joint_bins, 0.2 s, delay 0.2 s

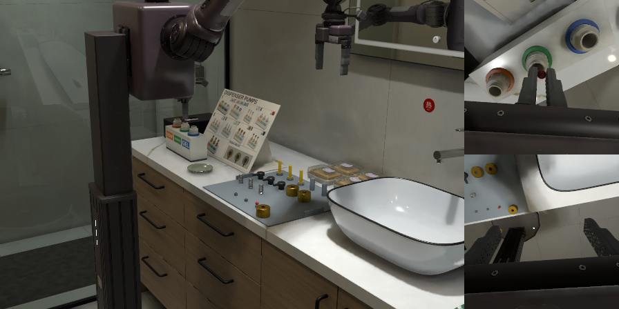R joints -22 139 31 102 -78 43 130, 460 -316 499, 0 0 -100, 0 -100 0, 110. L joints 79 84 -104 73 -66 6 -130, 371 606 172, 0 -1 -100, -51 -86 1, 11. Torso joints 885. Base. Camera -519 -1685 746, 42 86 -29, 90 -44 0

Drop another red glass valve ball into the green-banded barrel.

128 128 128 128 128 128 128 255 128 128 128 127 128 128 128 22 128 128 128 128
